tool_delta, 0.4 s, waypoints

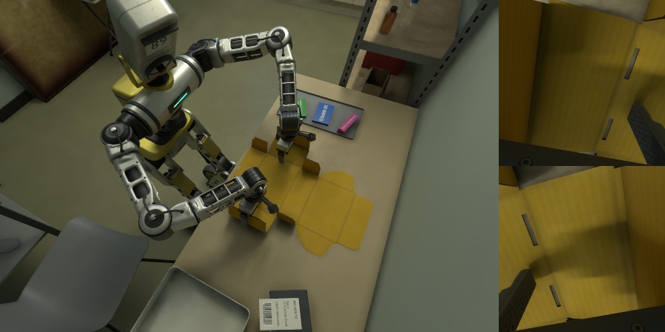R -31 877 328, -6 99 -10, -49 -12 -87, 98. L 114 876 588, 5 99 9, -48 11 -87, 97. Base. Camera 908, -4 86 51, 100 5 0

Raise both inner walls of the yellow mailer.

R500483456518500500499 L500517456483501500499
